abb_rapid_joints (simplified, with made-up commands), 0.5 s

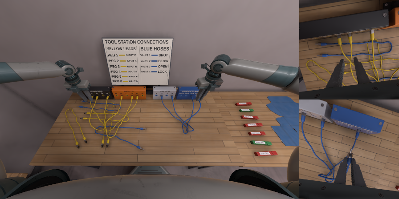R joints 84 57 -94 110 84 -82 45, 558 -329 162, -1 1 -100, 14 -99 -1, 12. L joints 100 58 -124 97 92 -64 36, 585 436 118, 0 0 -100, 0 -100 0, 30. Torso joints 836. Base. Head 0 52. Camera 131 0 703, 61 0 -79, 0 -100 0
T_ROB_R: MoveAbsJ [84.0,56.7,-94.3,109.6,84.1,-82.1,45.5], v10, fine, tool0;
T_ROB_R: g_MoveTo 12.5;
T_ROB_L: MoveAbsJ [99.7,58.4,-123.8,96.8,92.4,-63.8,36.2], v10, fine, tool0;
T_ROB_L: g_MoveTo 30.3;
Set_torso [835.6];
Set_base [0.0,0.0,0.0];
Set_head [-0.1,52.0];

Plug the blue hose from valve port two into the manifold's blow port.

T_ROB_R: MoveAbsJ [77.3,54.9,-96.0,93.6,81.2,-73.7,40.2], v300, fine, tool0;
T_ROB_R: g_MoveTo 0.4;
T_ROB_L: MoveAbsJ [99.9,58.5,-123.8,96.9,92.4,-64.1,36.2], v10, fine, tool0;
Set_torso [833.1];
Set_base [0.2,0.0,0.0];
